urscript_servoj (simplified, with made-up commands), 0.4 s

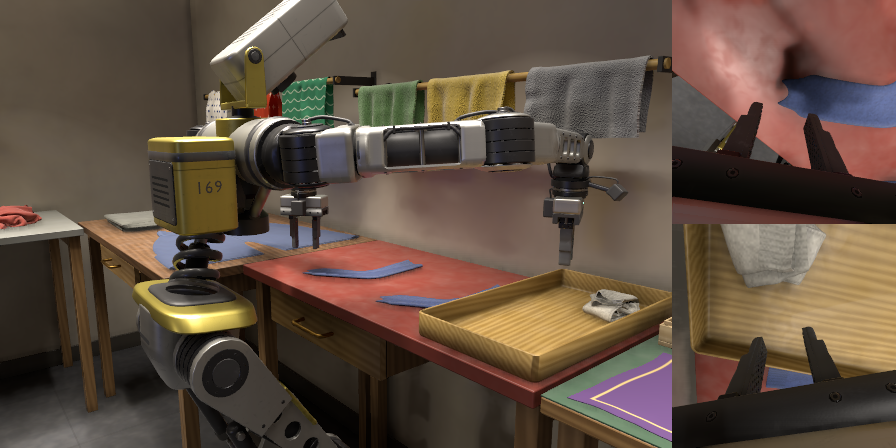R joints 96 48 -101 66 -83 85 -101, 543 -368 867, 0 0 -100, -88 -47 0, 39. L joints 81 56 -90 141 -99 89 -60, 276 174 838, 1 0 -100, 57 -82 0, 45. Torso joints 328. Base. Camera -410 -961 1130, 56 81 -18, 82 -57 -2
right: servoj([1.6692, 0.8440, -1.7692, 1.1457, -1.4565, 1.4814, -1.7685])
right: rq_move(165)
left: servoj([1.4171, 0.9836, -1.5708, 2.4649, -1.7292, 1.5576, -1.0523])
left: rq_move(150)
set_torso([0.328])
set_base([0.000, 0.000, 0.0000])

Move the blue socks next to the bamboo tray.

right: servoj([1.6553, 0.8493, -1.7739, 1.3826, -1.4878, 1.4446, -1.4187])
left: servoj([1.3994, 0.9591, -1.5836, 2.4344, -1.7560, 1.5463, -1.0575])
set_base([0.000, 0.000, 0.0001])
